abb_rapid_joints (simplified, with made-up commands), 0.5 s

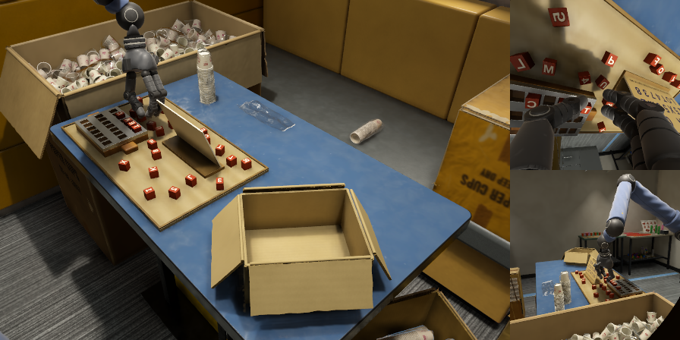R joints -38 140 9 100 -70 35 -129, 614 -624 835, -36 -16 -92, -30 -91 28, 23, tips 0 -24 177, 15 22 178, -15 22 178. Torso joints 484. Base. Camera -432 -1117 1492, 77 13 -62, 16 -99 0
MoveAbsJ [-38.4,140.0,8.8,100.1,-70.0,35.0,-128.9], v10, fine, tool0;
g_MoveTo 23.1;
Set_thumb [0.0,-23.6,176.8];
Set_index [15.2,22.3,177.6];
Set_middle [-15.2,21.7,177.8];
Set_torso [484.3];
Set_base [0.0,0.0,0.0];

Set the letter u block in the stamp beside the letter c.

MoveAbsJ [-42.8,144.0,4.9,96.9,-69.6,36.4,-157.2], v80, fine, tool0;
g_MoveTo 23.2;
Set_thumb [0.0,-24.1,177.1];
Set_index [15.2,22.4,177.5];
Set_middle [-15.2,21.8,177.7];
Set_base [0.0,0.1,0.0];
